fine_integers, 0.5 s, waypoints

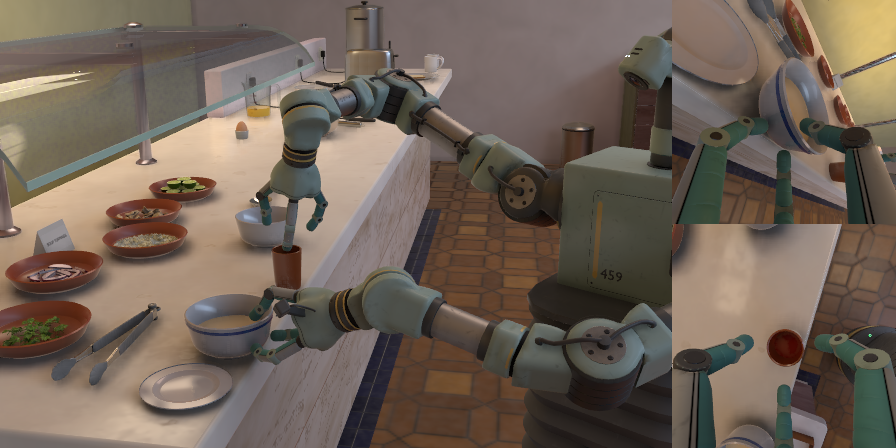R 280 -594 121, -9 -33 -94, -27 92 -29, 78, tips 0 -47 147, 41 23 146, -40 23 146. L 501 -414 43, 22 -89 -41, 10 -40 91, 42, tips 0 29 147, 25 -15 147, -25 -15 147. Camera 1209 432 557, -68 -67 -30, -69 72 -2
27999,-59445,12079,3898,-29440,4757,7790,0,-4686,14657,4097,2346,14617,-4050,2342,14633,50104,-41413,4346,19787,2406,1558,4213,0,2893,14673,2512,-1479,14655,-2508,-1479,14656

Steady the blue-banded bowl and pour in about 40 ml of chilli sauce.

27865,-60091,8314,3920,-29459,4737,7840,0,-4684,14585,4125,2374,14620,-4063,2364,14634,50060,-41463,4202,19786,2408,1566,2964,0,2158,14676,1953,-1114,14661,-1949,-1114,14661
